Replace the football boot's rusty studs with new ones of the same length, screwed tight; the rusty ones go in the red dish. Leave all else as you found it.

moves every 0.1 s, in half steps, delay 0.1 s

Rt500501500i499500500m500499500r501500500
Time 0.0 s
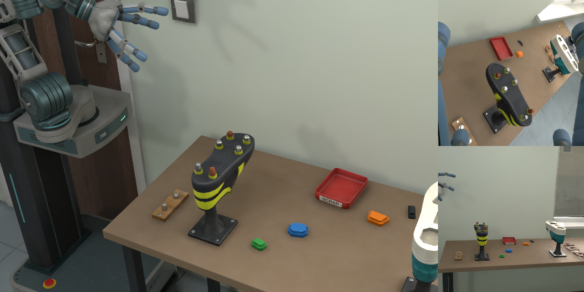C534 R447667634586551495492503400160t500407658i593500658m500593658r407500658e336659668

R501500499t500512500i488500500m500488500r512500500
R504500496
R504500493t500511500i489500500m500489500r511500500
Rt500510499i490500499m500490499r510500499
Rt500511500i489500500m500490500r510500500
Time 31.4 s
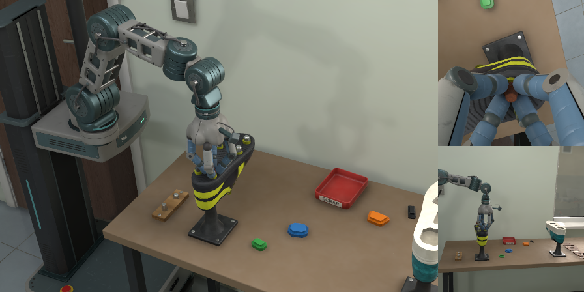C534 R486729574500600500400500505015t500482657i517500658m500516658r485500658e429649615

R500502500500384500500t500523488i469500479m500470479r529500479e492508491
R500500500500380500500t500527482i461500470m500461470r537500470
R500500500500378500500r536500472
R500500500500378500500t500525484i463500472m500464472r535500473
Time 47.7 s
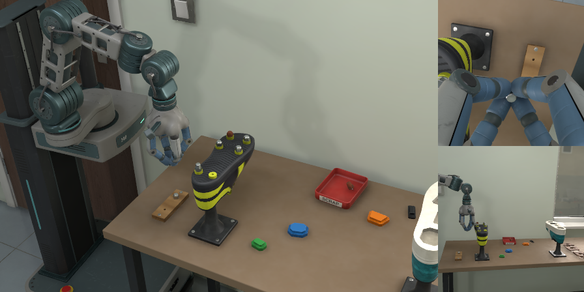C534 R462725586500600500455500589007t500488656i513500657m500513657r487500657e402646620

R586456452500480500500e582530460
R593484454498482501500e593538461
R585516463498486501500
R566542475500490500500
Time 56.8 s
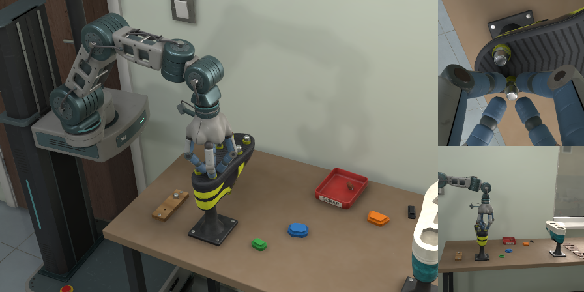C534 R487728574500600500598500522022t500480657i521500658m500520657r479500658e425653611

R500502500500380500500
R500500500498380501500
R500500500498380501500e500510497
R498500501500380500500i498500500r502500500
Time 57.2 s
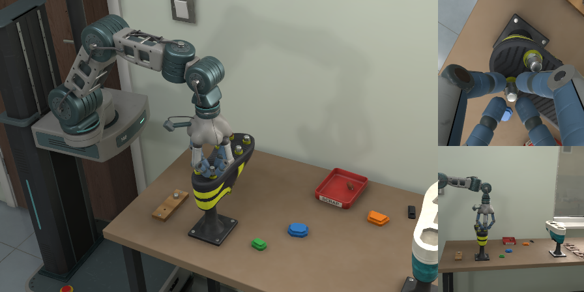C534 R487728574500600500554500584022t500480657i521500658m500520657r479500658e425654611

R497500500500378500500t500504501i494500500m500496501r506500500
R500500500500378500500
R501502502500410500500t500505500i494500500m500496500r506500500
R500500500500460500500t500506500i494500500m500494500r506500500
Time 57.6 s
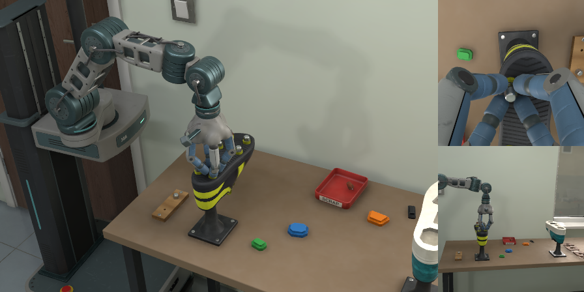C534 R487728574500600500465500594015t500483658i516500658m500517658r484500658e425655610

R500500500500522500500t500502500i499500500m500494500r501500500
R500500500500578500500t500502499i497500499m500498499r504500498e497502500
R500502500500612500500t500512493i481500489m500483490r520500488
R500502500500622500500t500522486i467500477m500470478r534500477
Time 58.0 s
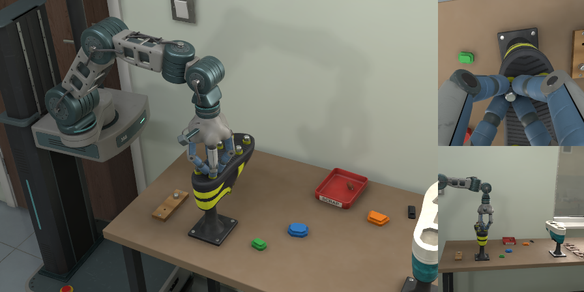C534 R486728574500600500509500600010t500485658i514500658m500515658r485500658e425655610

R500502500500622500500t500526482i461500469m500463470r540500468
R500500500500620500500m500464472r539500469
R500500500500620500500t500524484e501498502
R500500500500622500500
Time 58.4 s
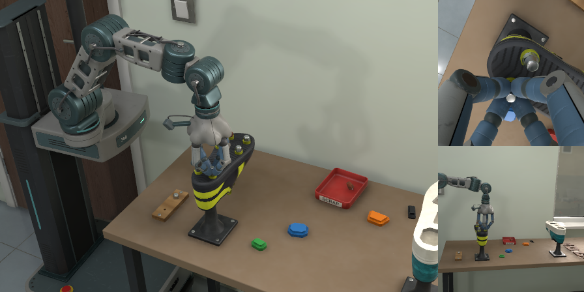C534 R487729574500600500583500555007t500487656i513500657m500513656r487500657e425654611

R500500500500622500500r538500470
R500500500500620500500
R500500500500620500500
R500500500500622500500e501498502
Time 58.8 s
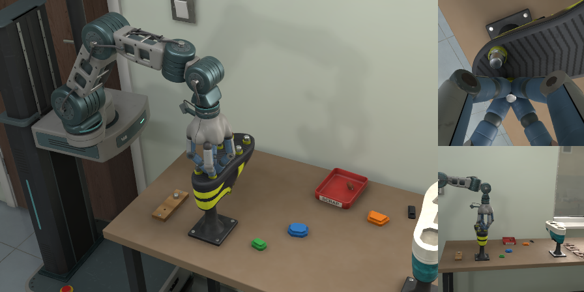C534 R487729574500600499595499470007t500487656i512500657m500513656r487500657e426652612

R499500498501622502500
R499500498502620499500
R500500500500620500500
R500500500500620500500
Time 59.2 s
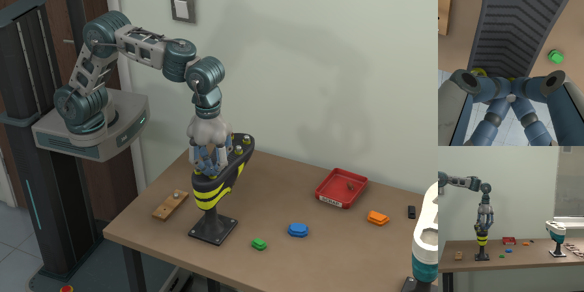C534 R487729574500600500546500411007t500487656i512500657m500513656r487500657e426652612

R500500500500622500500
R499500498500622500500e500498500
R499500498500620500500
R499500498500620500500
